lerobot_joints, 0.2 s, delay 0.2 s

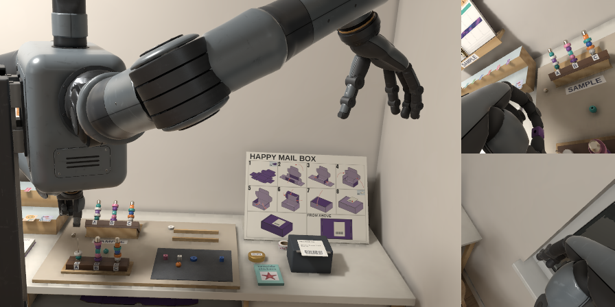R joints 7 106 18 101 -80 75 -162, 498 -344 607, 0 0 -100, 100 0 0, 96, tips 17 -13 122, 29 106 123, 6 107 125, -18 107 121. L joints -66 58 -29 137 -25 -82 148, 99 374 143, 1 -1 -100, 2 -100 1, 2, tips 17 -32 107, 25 -56 109, 6 -45 64, -13 -42 57. Torso joints 832. Base. Camera -92 -1062 782, 40 87 -28, 91 -40 5
{"right_j1.pos": 7.1, "right_j2.pos": 105.8, "right_j3.pos": 17.8, "right_j4.pos": 101.4, "right_j5.pos": -80.0, "right_j6.pos": 74.9, "right_j7.pos": -161.6, "right_grip.pos": 100, "right_thumb_x.pos": 16.8, "right_thumb_y.pos": -12.7, "right_thumb_z.pos": 121.9, "right_index_x.pos": 29.1, "right_index_y.pos": 106.0, "right_index_z.pos": 123.5, "right_middle_x.pos": 5.6, "right_middle_y.pos": 107.0, "right_middle_z.pos": 124.6, "right_ring_x.pos": -18.0, "right_ring_y.pos": 106.8, "right_ring_z.pos": 121.1, "left_j1.pos": -65.8, "left_j2.pos": 58.2, "left_j3.pos": -29.0, "left_j4.pos": 136.9, "left_j5.pos": -24.8, "left_j6.pos": -81.9, "left_j7.pos": 147.6, "left_grip.pos": 2, "left_thumb_x.pos": 16.9, "left_thumb_y.pos": -32.1, "left_thumb_z.pos": 107.3, "left_index_x.pos": 24.7, "left_index_y.pos": -55.9, "left_index_z.pos": 109.1, "left_middle_x.pos": 5.6, "left_middle_y.pos": -44.8, "left_middle_z.pos": 64.0, "left_ring_x.pos": -13.5, "left_ring_y.pos": -42.1, "left_ring_z.pos": 56.9, "t1.pos": 831.8, "forward.pos": 0.0, "left.pos": 0.0, "turn_left.pos": 0.0}

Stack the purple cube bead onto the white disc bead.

{"right_j1.pos": 7.1, "right_j2.pos": 106.2, "right_j3.pos": 17.5, "right_j4.pos": 101.3, "right_j5.pos": -79.6, "right_j6.pos": 74.6, "right_j7.pos": -161.6, "right_grip.pos": 100, "right_thumb_x.pos": 16.8, "right_thumb_y.pos": -12.7, "right_thumb_z.pos": 121.9, "right_index_x.pos": 29.1, "right_index_y.pos": 105.9, "right_index_z.pos": 123.5, "right_middle_x.pos": 5.6, "right_middle_y.pos": 107.0, "right_middle_z.pos": 124.6, "right_ring_x.pos": -18.0, "right_ring_y.pos": 106.8, "right_ring_z.pos": 121.1, "left_j1.pos": -63.7, "left_j2.pos": 63.3, "left_j3.pos": -34.4, "left_j4.pos": 133.3, "left_j5.pos": -30.9, "left_j6.pos": -77.1, "left_j7.pos": 147.8, "left_grip.pos": 0, "left_thumb_x.pos": 18.1, "left_thumb_y.pos": -37.1, "left_thumb_z.pos": 105.0, "left_index_x.pos": 24.8, "left_index_y.pos": -50.2, "left_index_z.pos": 106.2, "left_middle_x.pos": 5.6, "left_middle_y.pos": -44.8, "left_middle_z.pos": 63.9, "left_ring_x.pos": -13.4, "left_ring_y.pos": -42.2, "left_ring_z.pos": 56.8, "t1.pos": 831.1, "forward.pos": 0.1, "left.pos": 0.0, "turn_left.pos": 0.0}
